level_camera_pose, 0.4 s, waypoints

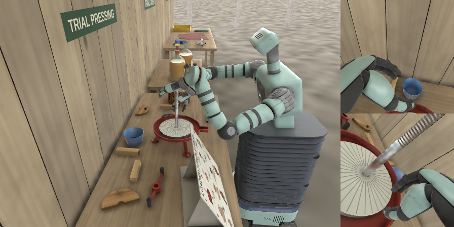R 46 643 1196, -19 98 -2, -88 -18 -43, 37, tips 13 18 105, 20 61 105, 5 73 105. L -25 461 1047, -27 70 66, 90 -7 44, 52, tips 13 -7 104, 20 -71 105, 5 -72 105. Base. Camera 816, -1 48 87, 100 2 0
R512661549481598498412482457037t500500500i500500500m500500500 L494615512473570566590493544052t500500500i500500500m500500500 B500500500

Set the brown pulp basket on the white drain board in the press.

R516659548470594517412480456026t500500499i500499500m500491500 L487600514472566570588488546052
